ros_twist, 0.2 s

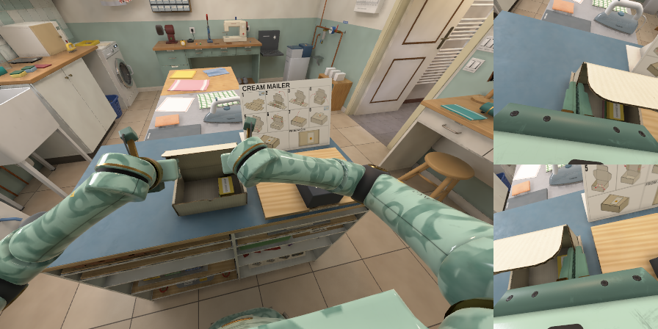R 503 -69 172, 74 0 -67, 1 -100 1, 2. L 505 145 176, 75 0 -66, -1 -100 -1, 2. Base. Head -12 46. Camera 143 -16 523, 68 -14 -72, -20 -98 0

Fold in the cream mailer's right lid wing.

right_twist: {linear: {x: -0.094, y: 0.004, z: -0.105}, angular: {x: 0.04, y: -1.08, z: -0.11}}
right_gripper: {position: 0.003}
left_twist: {linear: {x: -0.089, y: -0.006, z: -0.104}, angular: {x: -0.03, y: -1.11, z: 0.14}}
left_gripper: {position: 0.003}
cmd_vel: {linear: {x: 0.000, y: 0.000}, angular: {z: 0.00}}
head: {pan: 0.00, tilt: 0.00}
